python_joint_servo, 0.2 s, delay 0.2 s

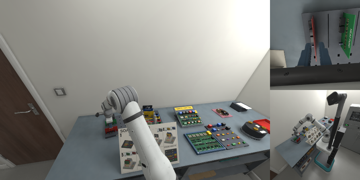R joints -27 42 92 0 45 -71, 585 268 122, 1 0 -100, 99 13 1, 16. Torso joints 583. Base. Camera 14 137 791, 86 -13 -49, -15 -99 0
arm.servo_j([-0.472, 0.733, 1.607, -0.002, 0.794, -1.232])
arm.gripper.move(0.016)
torso.move(0.583)
base.move(0.000, 0.000, 0.000)

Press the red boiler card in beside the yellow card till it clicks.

arm.servo_j([-0.474, 0.748, 1.617, -0.004, 0.765, -1.237])
